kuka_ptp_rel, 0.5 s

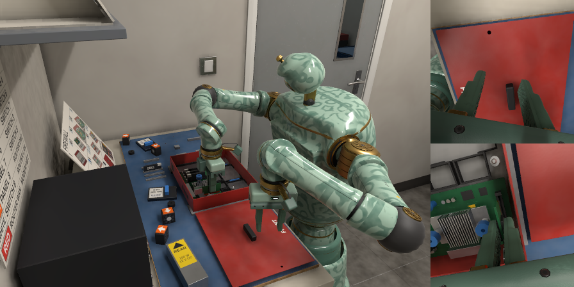R joints 117 6 -94 88 139 -108 114, 482 32 85, -1 0 -100, -1 100 0, 7. L joints 108 66 -73 121 -128 137 76, 423 304 127, 0 0 -100, 94 -33 0, 44. Torso joints 224. Base. Camera 788 855 703, -32 -83 -46, -93 36 1

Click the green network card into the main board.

R: PTP_REL {A1 -1.28, A2 -0.18, A3 -0.51, A4 0.27, A5 -1.75, A6 1.08, A7 -0.15}
R: GRIP(0.3)
L: PTP_REL {A1 -0.06, A2 0.03, A3 -0.03, A4 -0.10, A5 -0.01, A6 -0.08, A7 -0.09}
